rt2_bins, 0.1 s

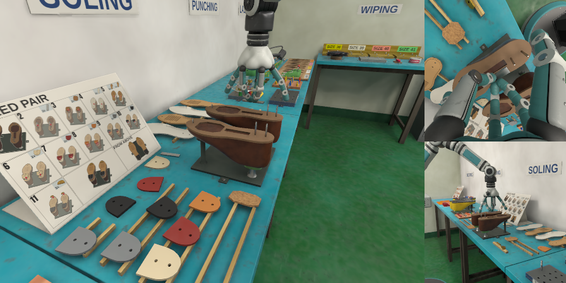R 517 -348 990, 0 0 -100, 2 100 0, 4, tips 0 -11 145, 93 -30 143, 7 7 146, -6 7 146, -97 -31 141. Base. Camera 356 332 1209, 36 -80 -48, -92 -40 -1

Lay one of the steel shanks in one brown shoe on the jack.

0 128 128 122 128 128 129 255 128 128 128 128 128 128 128 128 128 128 128 128 128 128 128 128 128 128
